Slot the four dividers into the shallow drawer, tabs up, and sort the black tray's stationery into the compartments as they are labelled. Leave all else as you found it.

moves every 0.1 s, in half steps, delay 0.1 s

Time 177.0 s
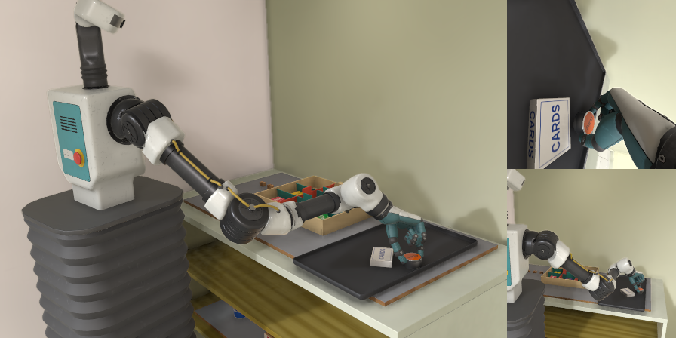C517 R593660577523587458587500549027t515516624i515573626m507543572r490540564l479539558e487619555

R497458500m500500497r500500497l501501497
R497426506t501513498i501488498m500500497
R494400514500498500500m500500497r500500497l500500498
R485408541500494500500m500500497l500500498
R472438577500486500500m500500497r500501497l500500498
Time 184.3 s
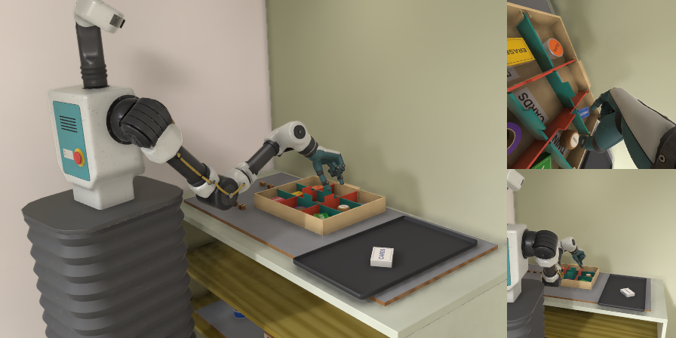C517 R558643669534588466571500570037t515511624i515582626m507544574r490540566l479539560e467628623

R525498390497542500500
R525498390499542501500
R525498387499542501500
R523498388500542500500
R523498388499542499500
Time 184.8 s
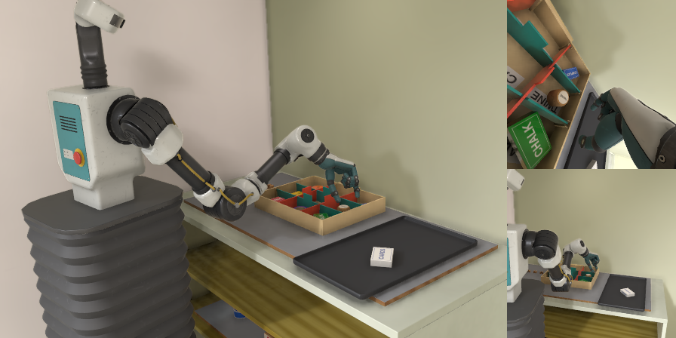C517 R564643642520588456591500542037t515511624i515582626m507544574r490540566l479539560e474631609

R523500388499542499500
R523498388500542500500
R523500388500542500500
R525498387500542500500
R523498388499542499500
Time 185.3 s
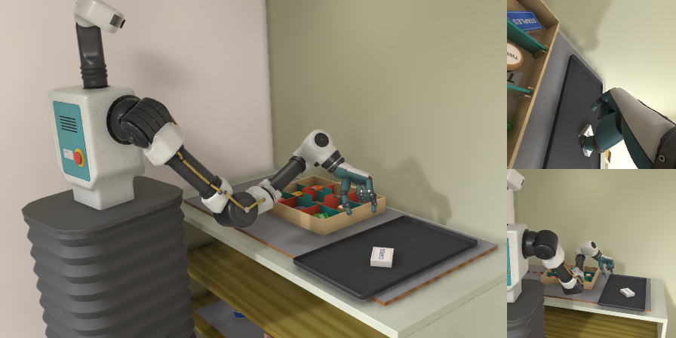C517 R569644615504588452600500508037t515511624i515582626m507544574r490540566l479539560e482629594

R522498390497542500500
R522498392500540500500
R519498407500534500500
R514496426500526500500
R507496453500518500500
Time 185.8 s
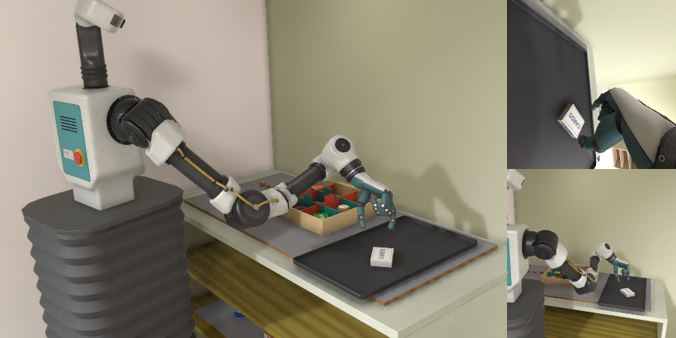C517 R574645590488588453597500477037t515511624i515582626m507544574r490540566l479539560e489624582

hold
R499496496
hold
hold
hold
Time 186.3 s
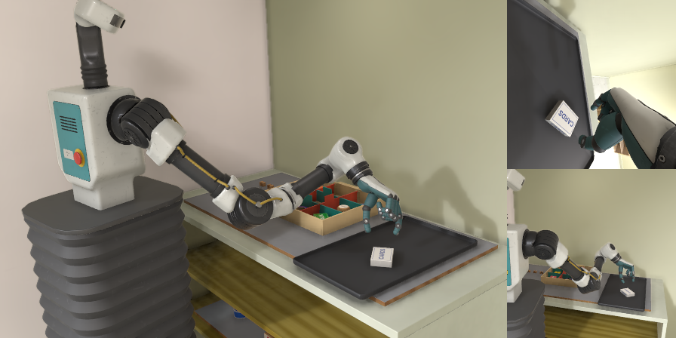C517 R575645586486588454596501471037t515511624i515582626m507544574r490540566l479539560e489623580

R497518500t500494500i500505500
R497540503
R497562503
R499566504
R497562503
